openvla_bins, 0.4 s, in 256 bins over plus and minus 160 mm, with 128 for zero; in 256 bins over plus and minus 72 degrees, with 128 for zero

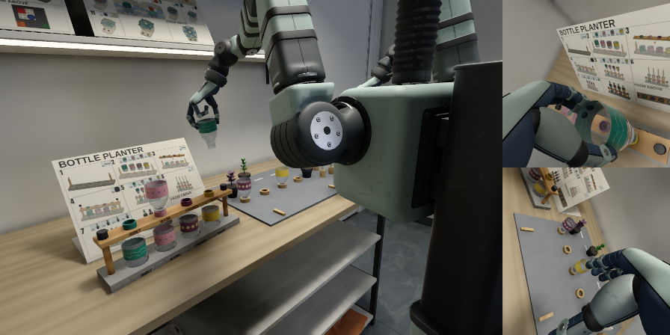R 376 -188 885, 5 96 28, -96 -3 28, 81, tips 13 -10 103, 18 89 104, 3 90 105, -11 90 102. L -134 -133 767, 16 91 38, 94 -26 21, 49, tips 13 -7 105, 20 -68 105, 5 -68 105, -8 -31 53. Base. Camera 1218, -5 -96 -28

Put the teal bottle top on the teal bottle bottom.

128 128 128 128 128 128 255 128 128 128 128 128 128 128 128 128 128 128 128 118 127 113 128 118 124 108 128 128 128 128 128 128 128 128 128 128 128 128 128 128 128
